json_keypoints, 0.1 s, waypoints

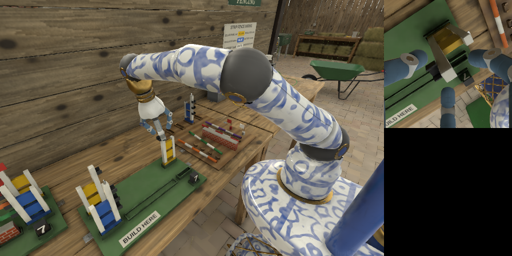R 514 209 1039, -3 -26 -96, -85 -50 16, 51, tips 0 -33 147, 29 17 147, -29 17 147. Base. Camera 37 543 1407, 59 -61 -53, -72 -69 0
{"arm": {"points": [517.8, 240.3, 1154.4, 544.3, 226.5, 1032.9, 484.1, 191.1, 1044.4], "thumb": [0.0, -33.3, 146.7], "index": [28.9, 16.6, 146.7], "middle": [-29.1, 16.8, 147.1]}, "base": [0.0, 0.0, 0.000]}

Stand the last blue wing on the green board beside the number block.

{"arm": {"points": [517.7, 239.0, 1173.6, 545.3, 225.0, 1052.3, 484.5, 190.0, 1063.3], "thumb": [0.0, -34.0, 146.6], "index": [29.1, 16.5, 147.1], "middle": [-29.3, 16.7, 147.0]}, "base": [-0.1, 0.1, 0.000]}
